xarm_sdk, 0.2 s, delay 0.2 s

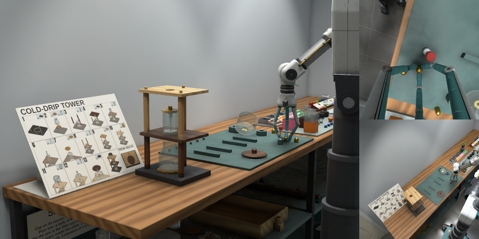R 336 -584 25, -1 0 -100, 94 -34 -1, 14, tips 0 -12 199, 11 6 199, -13 8 199. Base. Camera -185 1524 518, 43 -88 -19, -90 -44 0
arm.set_servo_cartesian([336.1, -583.6, 25.4, -179.7, 0.1, 69.9])
arm.set_gripper_position(68)
arm.move_thumb(0.0, -12.2, 198.9)
arm.move_index(11.3, 6.3, 199.0)
arm.move_middle(-12.7, 8.0, 199.1)
base.move(0.0, 0.0, 0.0)

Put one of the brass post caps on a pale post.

arm.set_servo_cartesian([336.8, -584.0, 53.4, -179.7, 0.1, 69.9])
arm.set_gripper_position(0)
arm.move_thumb(0.0, -3.1, 196.0)
arm.move_index(0.7, -0.1, 194.6)
arm.move_middle(0.0, -0.1, 194.2)
base.move(0.0, 0.1, 0.0)
